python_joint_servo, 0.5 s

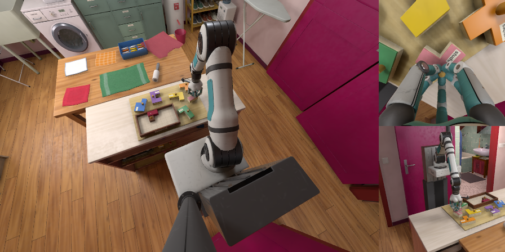R joints 15 45 100 0 35 83, 585 -140 72, 0 0 -100, -15 -99 0, 10, tips 0 -13 145, 12 -5 145, 7 10 146, -7 10 146, -12 -5 145. Torso joints 745. Base. Camera 0 161 869, 39 -17 -90, -40 -92 0
arm.servo_j([0.263, 0.790, 1.739, 0.002, 0.615, 1.455])
arm.gripper.move(0.010)
arm.move_thumb(0.000, -0.013, 0.145)
arm.move_index(0.012, -0.005, 0.145)
arm.move_middle(0.007, 0.010, 0.146)
arm.move_ring(-0.007, 0.010, 0.146)
arm.move_little(-0.012, -0.005, 0.145)
torso.move(0.745)
base.move(0.000, 0.000, 0.000)

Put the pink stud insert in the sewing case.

arm.servo_j([0.164, 0.652, 1.815, -0.002, 0.674, 1.373])
arm.gripper.move(0.000)
arm.move_thumb(0.000, 0.001, 0.137)
arm.move_index(-0.008, 0.003, 0.131)
arm.move_middle(-0.005, -0.008, 0.132)
arm.move_ring(0.005, -0.007, 0.132)
arm.move_little(0.007, 0.003, 0.132)
